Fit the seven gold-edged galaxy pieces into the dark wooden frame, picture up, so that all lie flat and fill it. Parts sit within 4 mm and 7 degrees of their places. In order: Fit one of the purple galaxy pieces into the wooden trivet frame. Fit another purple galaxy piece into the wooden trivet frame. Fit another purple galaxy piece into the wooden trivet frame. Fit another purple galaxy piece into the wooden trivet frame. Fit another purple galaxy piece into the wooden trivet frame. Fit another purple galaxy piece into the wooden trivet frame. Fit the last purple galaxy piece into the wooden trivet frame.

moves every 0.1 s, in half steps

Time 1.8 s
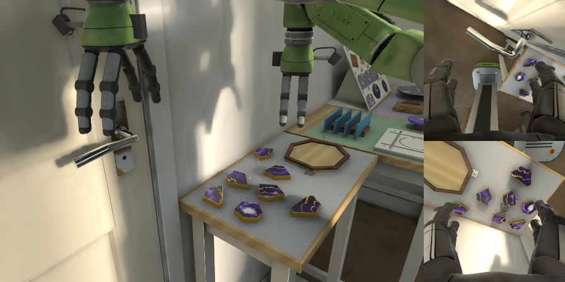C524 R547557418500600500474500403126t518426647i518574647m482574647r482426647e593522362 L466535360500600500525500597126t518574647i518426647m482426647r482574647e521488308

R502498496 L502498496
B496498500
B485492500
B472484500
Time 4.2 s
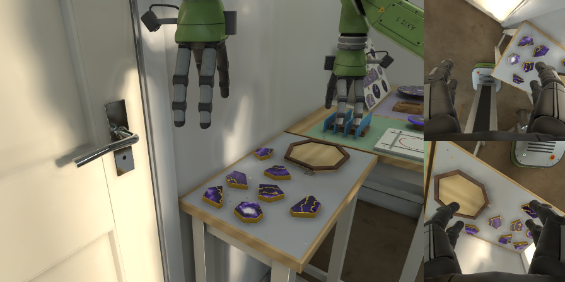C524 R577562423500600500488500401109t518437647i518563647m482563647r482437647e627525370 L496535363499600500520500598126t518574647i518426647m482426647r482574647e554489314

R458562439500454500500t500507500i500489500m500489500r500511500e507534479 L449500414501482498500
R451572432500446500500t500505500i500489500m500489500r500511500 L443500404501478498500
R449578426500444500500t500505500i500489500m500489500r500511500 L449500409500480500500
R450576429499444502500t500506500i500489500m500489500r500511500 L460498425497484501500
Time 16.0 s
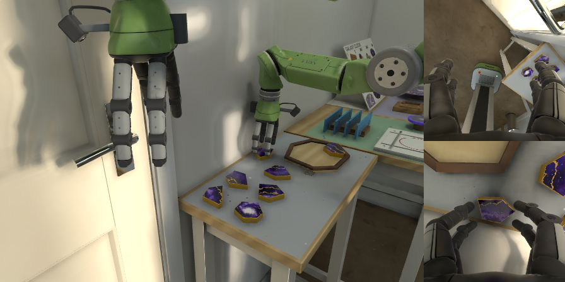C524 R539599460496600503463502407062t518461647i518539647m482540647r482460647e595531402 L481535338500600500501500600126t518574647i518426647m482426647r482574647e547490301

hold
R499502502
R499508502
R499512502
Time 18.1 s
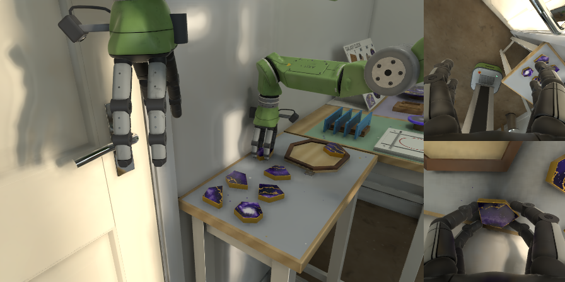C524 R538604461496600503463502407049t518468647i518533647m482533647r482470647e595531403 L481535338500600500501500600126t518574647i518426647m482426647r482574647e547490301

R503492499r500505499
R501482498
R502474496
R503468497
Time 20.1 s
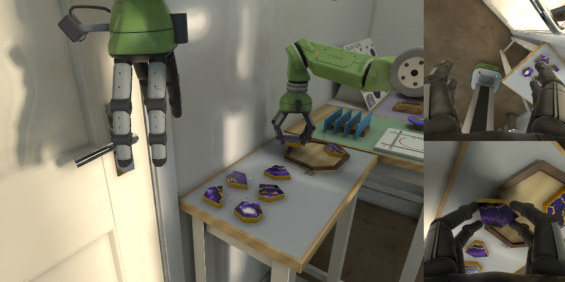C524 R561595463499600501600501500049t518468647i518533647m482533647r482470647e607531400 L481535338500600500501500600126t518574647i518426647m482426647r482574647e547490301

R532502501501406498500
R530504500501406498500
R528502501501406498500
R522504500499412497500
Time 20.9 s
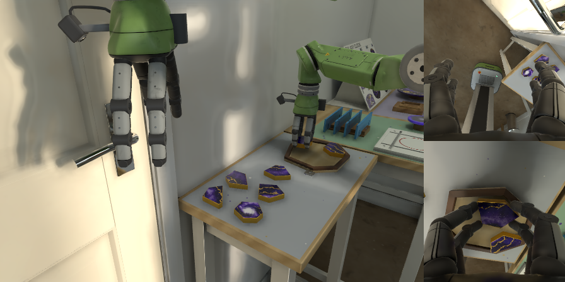C524 R569597464500600500540500592049t518468647i518533647m482533647r482470647e611529399 L481535338500600500501500600126t518574647i518426647m482426647r482574647e547490301

Re497486503 Le497502501
hold
hold
hold
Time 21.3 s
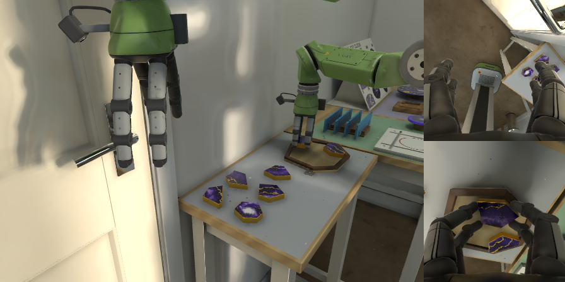C524 R569597464500600500537500593049t518468647i518533647m482533647r482470647e611527399 L481535338500600500501500600126t518574647i518426647m482426647r482574647e547490301

R503498497502494501500
R503500497502490501500
R502504496
R502510496
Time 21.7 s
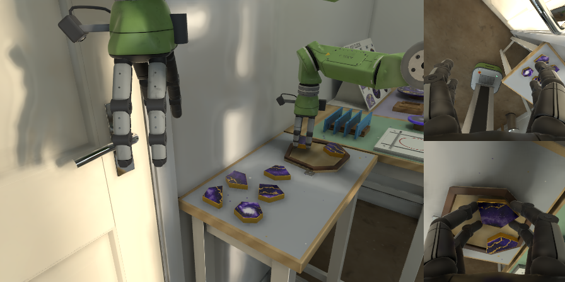C524 R569598464500600501533499594049t518468647i518533647m482533647r482470647e611528399 L481535338500600500501500600126t518574647i518426647m482426647r482574647e547490301

R502510496
R501508498
R501506498
R501502498
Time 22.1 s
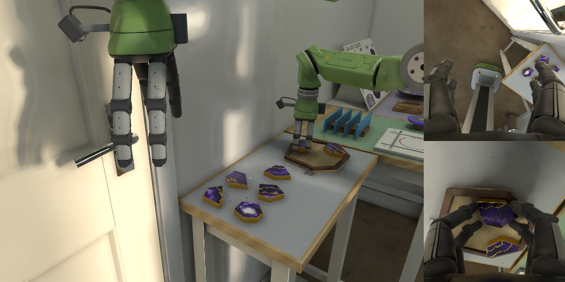C524 R569601464500600501533500594049t518468647i518533647m482533647r482470647e611529399 L481535338500600500501500600126t518574647i518426647m482426647r482574647e547490301

hold
R500498500
hold
hold
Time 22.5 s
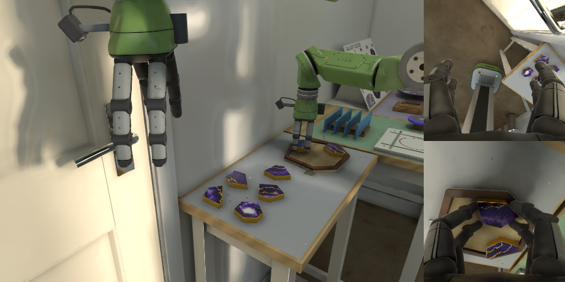C524 R569601465500600501533499594049t518468647i518533647m482533647r482470647e611529399 L481535338500600500501500600126t518574647i518426647m482426647r482574647e547490301

hold
Rt500502500i500496500m500497500r500502500
R503496497t500501500i500499500m500499500r500501500
Rt500499500i500501500m500501500r500499500
Rt500498500i500502500m500502500r500498500
R501494498t500497500i500502500m500503500r500497500
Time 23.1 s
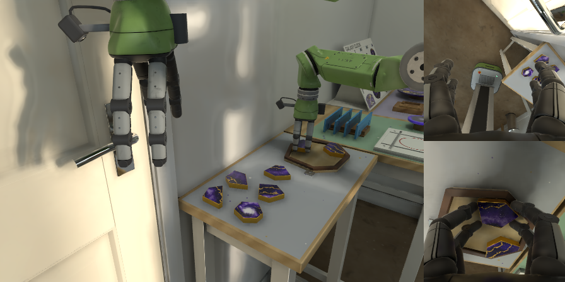C524 R569601465500600501533499594052t518466647i518534647m482534647r482469647e611529399 L481535338500600500501500600126t518574647i518426647m482426647r482574647e547490301

R501492498t500497500i500503500m500503500r500497500
R502486496t500492500i500508500m500508500r500490500
R500478496t500492500i500508500m500508500r500489500
R496476490498502499500
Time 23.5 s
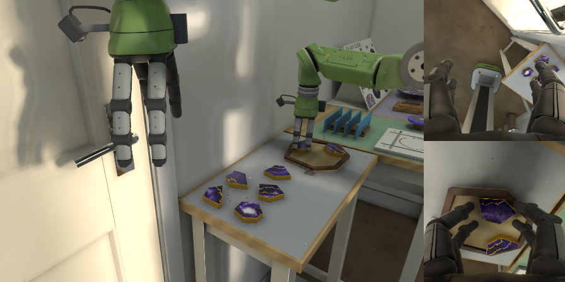C524 R569598464500600501533499594065t518459647i518541647m482541647r482461647e611528399 L481535338500600500501500600126t518574647i518426647m482426647r482574647e547490301

R491478479498506499500
R480484459500512500500
R465488438500518500500
R455494422500522500500
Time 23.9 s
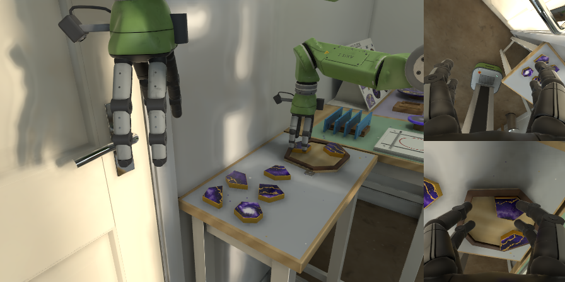C524 R564595456500600500542500591070t518457647i518543647m482544647r482457647e611528394 L481535338500600500501500600126t518574647i518426647m482426647r482574647e547490301

R448498411500526500500
R446500406499528502500
R444500405499528502500
R446504406498528499500
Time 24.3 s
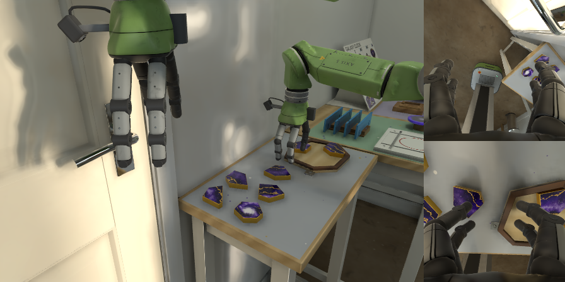C524 R552595436500600501559499581070t518457647i518543647m482544647r482457647e610532384 L481535338500600500501500600126t518574647i518426647m482426647r482574647e547490301

R446508406498528499500
R446512406499528502500
R447512408499528502500
R454510418497524501500
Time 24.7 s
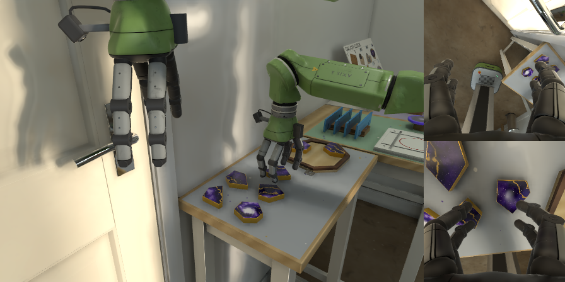C524 R540597416500600501575499566070t518457647i518543647m482544647r482457647e607534377 L481535338500600500501500600126t518574647i518426647m482426647r482574647e547490301

R461508432499520502500
R474504454499514502500
R486502472499508502500
hold
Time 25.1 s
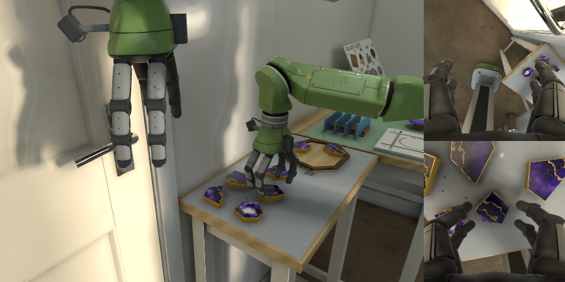C524 R534599405500600501582500557070t518457647i518543647m482544647r482457647e605535374 L481535338500600500501500600126t518574647i518426647m482426647r482574647e547490301

R502500496
hold
hold
hold
hold
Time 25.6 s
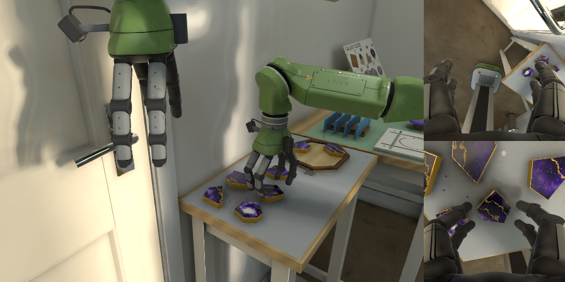C524 R534599405500600500582500557070t518457647i518543647m482544647r482457647e605536374 L481535338500600500501500600126t518574647i518426647m482426647r482574647e547490301

R500502500t500505500i500495500m500496500r500505500
R500508500
R500514500500502500500m500495500r500505500
R500514500t500505500i500495500m500495500r500505500
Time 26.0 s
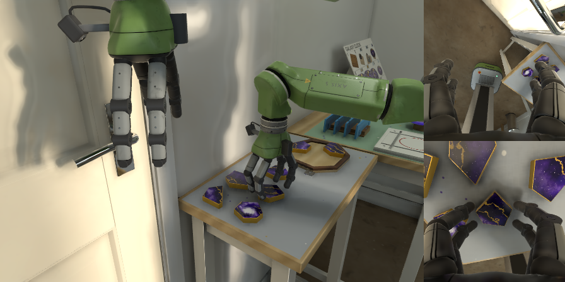C524 R533601405500600500583500556061t518461647i518539647m482540647r482461647e605536375 L481535338500600500501500600126t518574647i518426647m482426647r482574647e547490301

R501512498t500505500i500495500m500495500r500505500
R503510499t500505500i500495500m500495500r500505500
R501506498t500506500i500495500m500495500r500505500
Rt500506500i500495500m500494500r500505500
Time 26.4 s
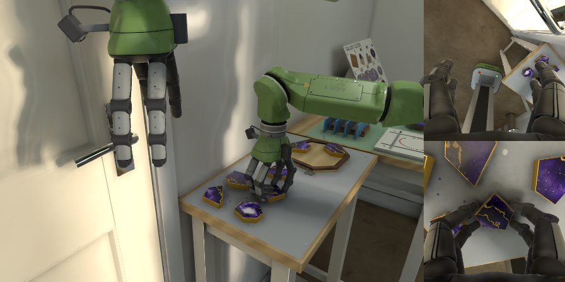C524 R533604405500600500583500556048t518468647i518533647m482534647r482467647e605537375 L481535338500600500501500600126t518574647i518426647m482426647r482574647e547490301

Rt500506500i500494500m500494500r500505500
R503498499t500506500i500499500m500498500r500501500
Rt500506499m500500499
Rt500503499i500495499m500494499r500505499
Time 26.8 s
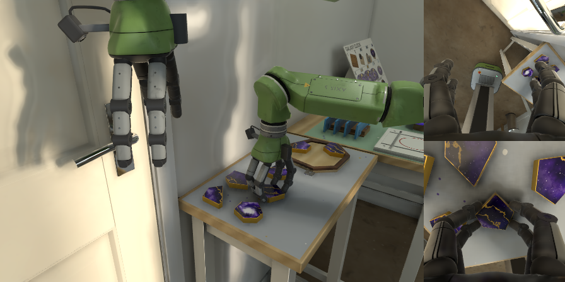C524 R533604405500600500583500556042t519474647i518532647m482533647r482467647e605537375 L481535338500600500501500600126t518574647i518426647m482426647r482574647e547490301

Rt500503498i500491498m500491498r500507498
Rt500503499
R501494498i500493499m500493499r500506499
R501488498i500494499
R503478499
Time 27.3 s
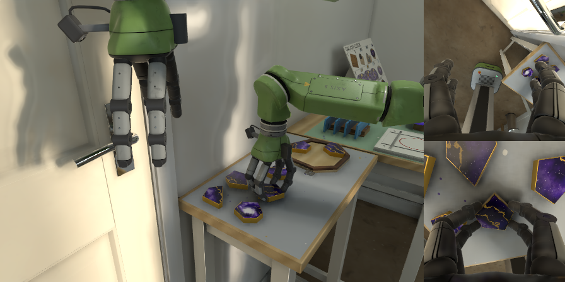C524 R533603405500600500583500556041t519473647i518530647m482531647r482467647e605537375 L481535338500600500501500600126t518574647i518426647m482426647r482574647e547490301

R503470499
R504468502500508500500
R506470507500518500500
R513478514498538499500
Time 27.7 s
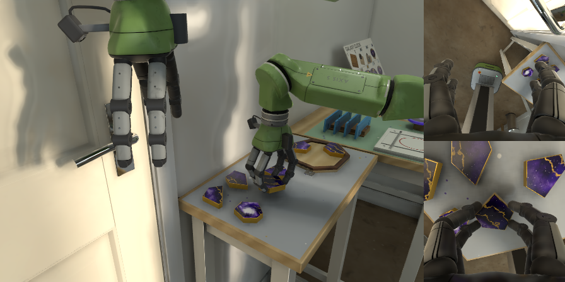C524 R534597406499600500586500551041t519473647i518530647m482531647r482467647e605535375 L481535338500600500501500600126t518574647i518426647m482426647r482574647e547490301

R519484523498558499500
R522492531501576498500
R527498535501588498500
R528498538500592500500
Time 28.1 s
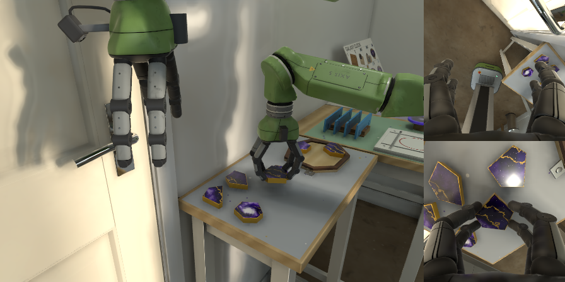C524 R538595413500600500600500498041t519473647i518530647m482531647r482467647e607536377 L481535338500600500501500600126t518574647i518426647m482426647r482574647e547490301

R528498538500592500500
R528498538500592500500
R528498538501592498500
R528498538501592498500
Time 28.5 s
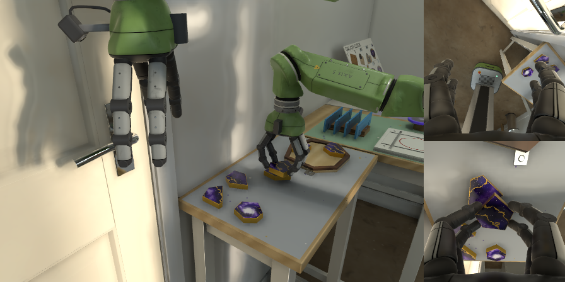C524 R544595422500600499575500434041t519473647i518530647m482531647r482467647e609538379 L481535338500600500501500600126t518574647i518426647m482426647r482574647e547490301

R526498537500594500500
R527498535500594500500
R528498536501592498500
R528498538503592499500
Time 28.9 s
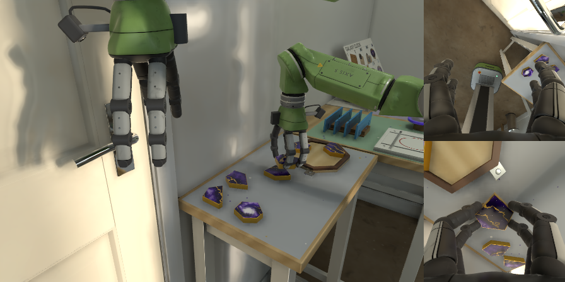C524 R550595430500600499513499401041t519473647i518530647m482531647r482467647e610540382 L481535338500600500501500600126t518574647i518426647m482426647r482574647e547490301

R528498538503592499500
R528498538500592500500
R528500536500594500500
R528500538500592500500
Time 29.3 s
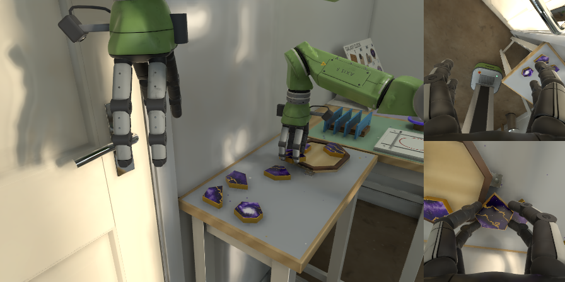C524 R556595439500600500445500416041t519473647i518530647m482531647r482467647e611541385 L481535338500600500501500600126t518574647i518426647m482426647r482574647e547490301

R528502538500592500500
R526502537503592499500
R527504535503590499500
R524502532500582500500
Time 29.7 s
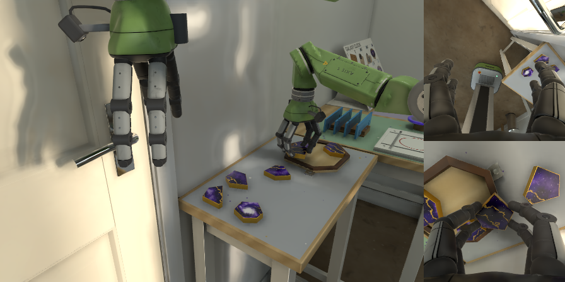C524 R561596448500600500404500471041t519473647i518530647m482531647r482467647e611542389 L481535338500600500501500600126t518574647i518426647m482426647r482574647e547490301

R520502526500568500500
R515502515500546500500
R510500508502526501500
R506498502502512501500
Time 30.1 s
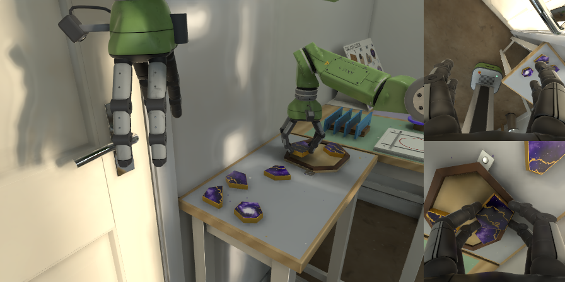C524 R564597452500600500400500508041t519473647i518530647m482531647r482467647e612543391 L481535338500600500501500600126t518574647i518426647m482426647r482574647e547490301

hold
hold
hold
R502498494
R506498492500498500500
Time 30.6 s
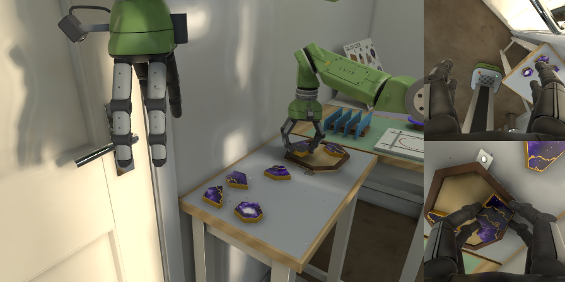C524 R565597452500600500401500510041t519473647i518530647m482531647r482467647e612543391 L481535338500600500501500600126t518574647i518426647m482426647r482574647e547490301

R506498492
R506500492
R504504495
R502510496
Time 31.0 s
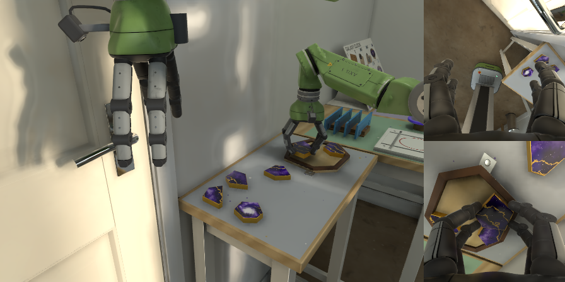C524 R566598451500600500400500509041t519473647i518530647m482531647r482467647e613543390 L481535338500600500501500600126t518574647i518426647m482426647r482574647e547490301

R501510498
R501508498
R500506500
R497502501
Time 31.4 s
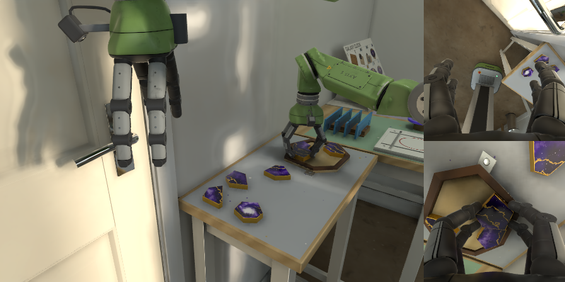C524 R565600451500600500400500509041t519473647i518530647m482531647r482467647e613544390 L481535338500600500501500600126t518574647i518426647m482426647r482574647e547490301

R497498503
R497498501
hold
hold
hold
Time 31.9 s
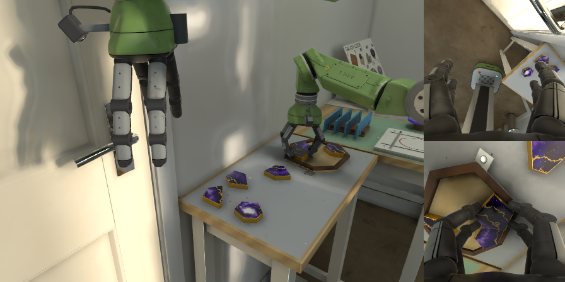C524 R564601452500600500400500509041t519473647i518530647m482531647r482467647e612544391 L481535338500600500501500600126t518574647i518426647m482426647r482574647e547490301

Rt500502500i500497500m500497500r500503500
Rt500499500i500499500m500499500r500500501
R501496498i500501500m500501500r500499500
Rt500498500i500502500m500502500r500499500
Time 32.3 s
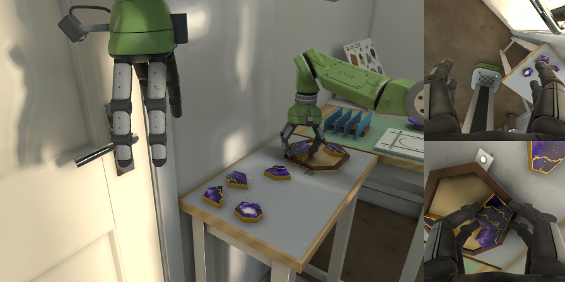C524 R564600452500600500400500509043t519472647i518531647m482532647r482466647e612544391 L481535338500600500501500600126t518574647i518426647m482426647r482574647e547490301

Rt500498500i500503500m500503500r500498500
Rt500497500i500503500m500503500r500497500
Rt500490500i500508500m500508500r500492500
Rm500506500
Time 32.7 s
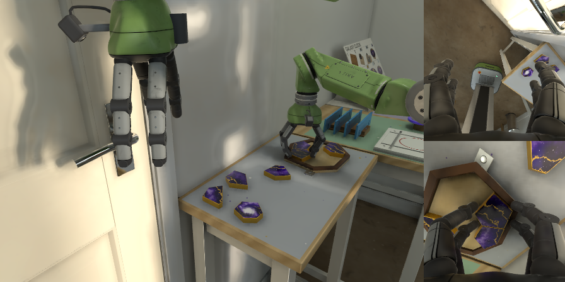C524 R564600452500600500400500509055t519465647i518536647m482537647r482461647e612543391 L481535338500600500501500600126t518574647i518426647m482426647r482574647e547490301

Rr500496500
Rr500501499
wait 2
R502496496
R502494496
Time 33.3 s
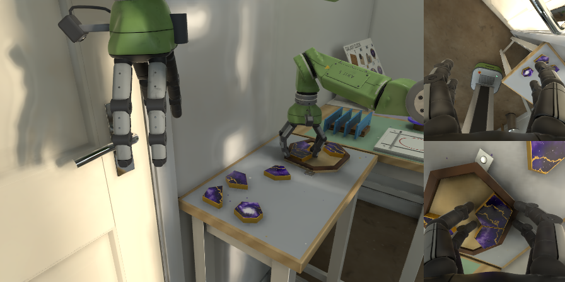C524 R564600452500600500400500509062t519461647i518540647m482540647r482461646e612543391 L481535338500600500501500600126t518574647i518426647m482426647r482574647e547490301

R501490498
R501482498
R498476495
R491476490500498500500
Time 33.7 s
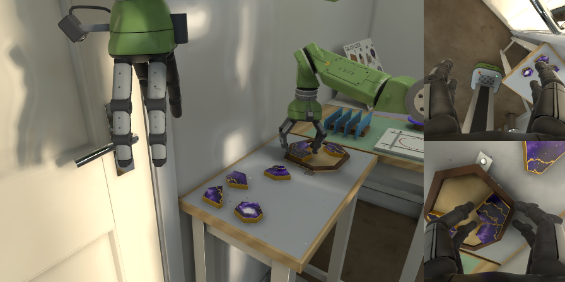C524 R564597451500600500400500509062t519461647i518540647m482540647r482461646e612543391 L481535338500600500501500600126t518574647i518426647m482426647r482574647e547490301

R477480477
R455486462500496500500
R437492448500494500500
R424496438500494500500
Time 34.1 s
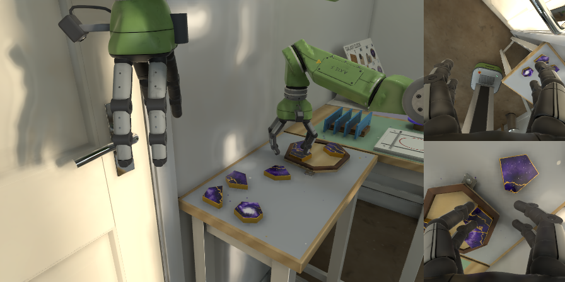C524 R553594443500600500400500506063t519461647i518540647m482540647r482461646e608542389 L481535338500600500501500600126t518574647i518426647m482426647r482574647e547490301

R418498433498494499500
R414496431500494500500
R414498431499494502500
R416500430499492502500
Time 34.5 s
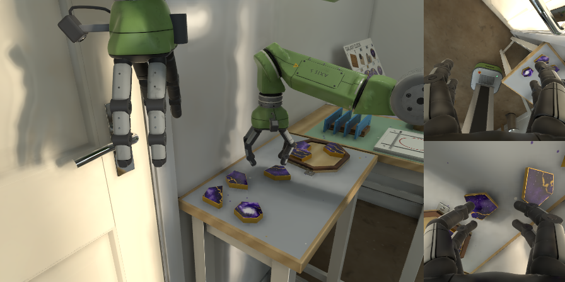C524 R533595428501600500400501501063t519461647i518540647m482540647r482461646e599540386 L481535338500600500501500600126t518574647i518426647m482426647r482574647e547490301

R416502430499492502500
R414504431499494502500
R414506431499494502500
R416510432499492502500
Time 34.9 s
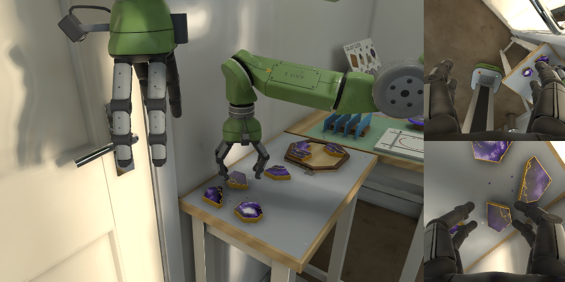C524 R514596413501600500400501496063t519461647i518540647m482540647r482461646e587535383 L481535338500600500501500600126t518574647i518426647m482426647r482574647e547490301

R422510437501494503500
R433508444500494504500
R449504457
R470502474499498502500
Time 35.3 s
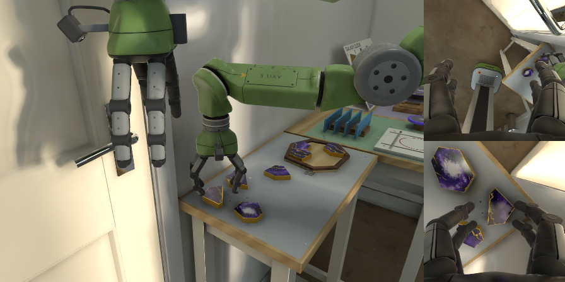C524 R501598402501600500400501492063t519461647i518540647m482540647r482461646e575528380 L481535338500600500501500600126t518574647i518426647m482426647r482574647e547490301

R486500487
hold
hold
hold
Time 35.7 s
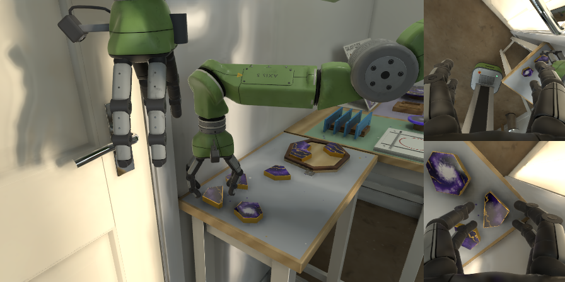C524 R499599401500600500400500492063t519461647i518540647m482540647r482461646e573526380 L481535338500600500501500600126t518574647i518426647m482426647r482574647e547490301

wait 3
R504498500
hold
hold
R503498499
hold
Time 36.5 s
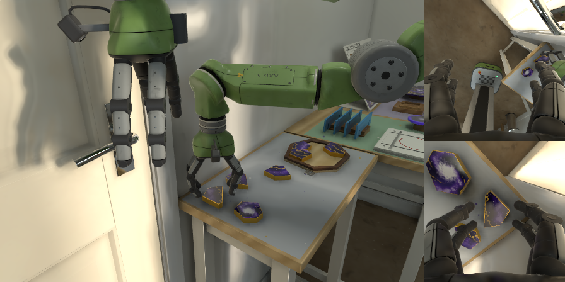C524 R499599401500600500400500492063t519461647i518540647m482540647r482461646e573527380 L481535338500600500501500600126t518574647i518426647m482426647r482574647e547490301

R503498499t500503500i500497500m500497500r500503501
R503502499t500505500i500495500m500495500r500505501
R503508499t500505500r500505500
R503512499t500505500i500495500m500495500r500505500
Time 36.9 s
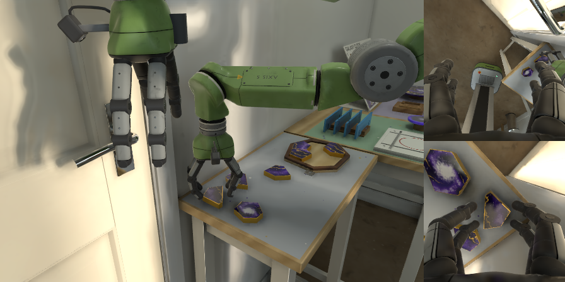C524 R499600402500600500400500492054t519466647i518536647m482536647r482465647e573526380 L481535338500600500501500600126t518574647i518426647m482426647r482574647e547490301

R503514499t500506500i500495500m500494500r500506500
R503514499t500506500i500495500r500505500
R503510499t500506500i500494500m500494500r500506500
Rt500506500i500494500m500494500r500506500
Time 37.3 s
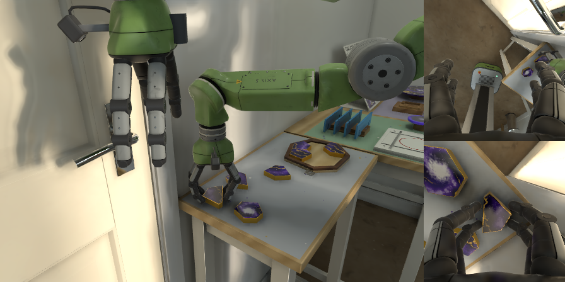C524 R499604402500600500400500492040t519473647i518530647m482529647r482471647e572526380 L481535338500600500501500600126t518574647i518426647m482426647r482574647e547490301

R503500497t500506500i500494500m500494500r500506500
Rt500506500i500494500m500499500r500501500
Rt500502499i500494499m500499499
Ri500494499
Rt500505498m500492498r500507498
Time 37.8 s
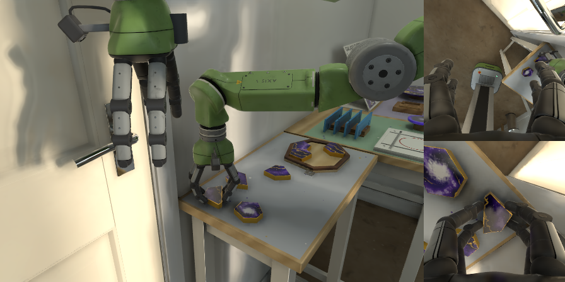C524 R499604402500600500400500492031t519476647i518524647m482529647r482472647e572526380 L481535338500600500501500600126t518574647i518426647m482426647r482574647e547490301

Rt500506499r500508498
Ri500496499
hold
R503496499
R503492499
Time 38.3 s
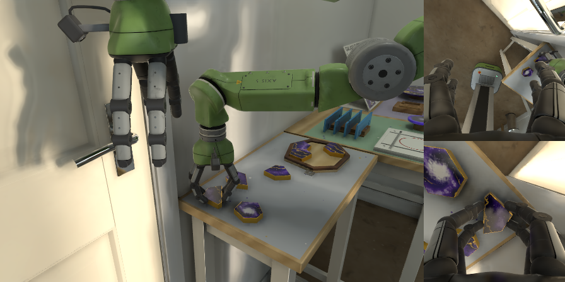C524 R499604402500600500400500492030t519478647i518524647m482528647r482473647e572526380 L481535338500600500501500600126t518574647i518426647m482426647r482574647e547490301

R503488499
R503480497
R504470500
R512466503
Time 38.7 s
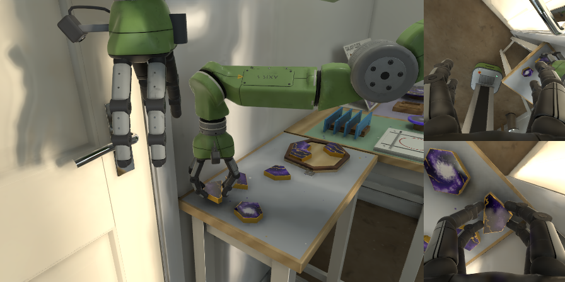C524 R500599402500600500400500492030t519478647i518524647m482528647r482473647e573527380 L481535338500600500501500600126t518574647i518426647m482426647r482574647e547490301

R523468507500504500500
R544478519500510500500
R566486530500514500500
R585494540501518498500
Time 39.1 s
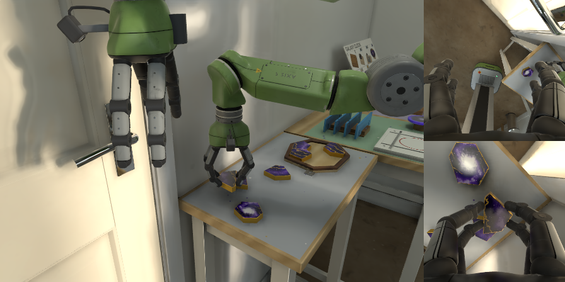C524 R510595407499600500400499500030t519478647i518524647m482528647r482473647e582533380 L481535338500600500501500600126t518574647i518426647m482426647r482574647e547490301

R596496545501522498500
R602498547501524498500
R603500550501524498500
R601502549501524498500
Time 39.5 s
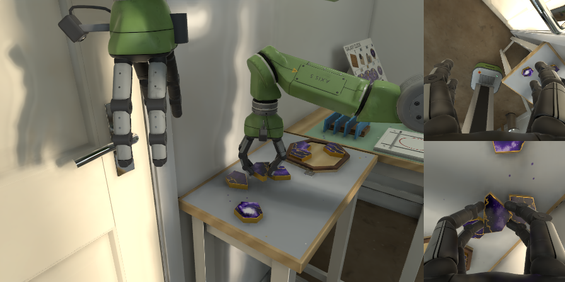C524 R532595418499600500402499517030t519478647i518524647m482528647r482473647e598542381 L481535338500600500501500600126t518574647i518426647m482426647r482574647e547490301

R601502549499524497500
R603500550499524497500
R603500550501522498500i500494498
R602504547501522498500
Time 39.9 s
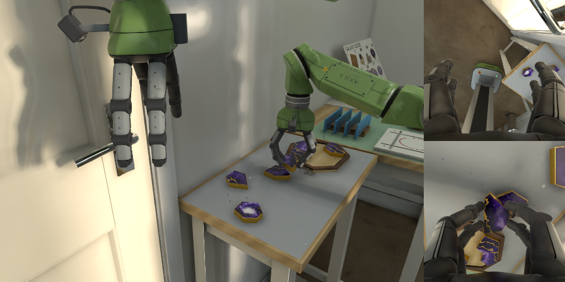C524 R554595429499600500406499534030t519478647i518524647m482528647r482473647e612546380 L481535338500600500501500600126t518574647i518426647m482426647r482574647e547490301

R602504547501524498500
R603506550501524498500
R599506548501524498500
R589506542501520498500
